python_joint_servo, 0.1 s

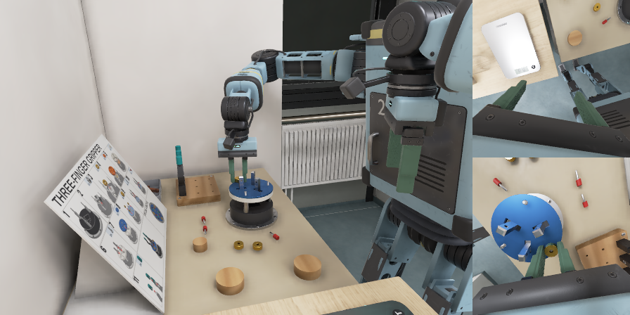R joints 101 50 -111 107 -93 72 166, 420 -262 110, 0 0 -100, 95 -32 0, 24. L joints 98 50 -74 134 -78 101 -129, 291 194 282, 0 0 -100, -57 -82 0, 94. Torso joints 520. Base. Camera 663 553 473, -26 -91 -33, -96 29 -4
right.servo_j([1.757, 0.878, -1.943, 1.871, -1.624, 1.249, 2.890])
right.gripper.move(0.024)
left.servo_j([1.707, 0.879, -1.294, 2.344, -1.359, 1.771, -2.258])
left.gripper.move(0.094)
torso.move(0.520)
base.move(0.000, 0.000, 0.000)

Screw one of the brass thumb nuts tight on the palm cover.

right.servo_j([1.757, 0.878, -1.942, 1.869, -1.624, 1.250, 2.908])
right.gripper.move(0.015)
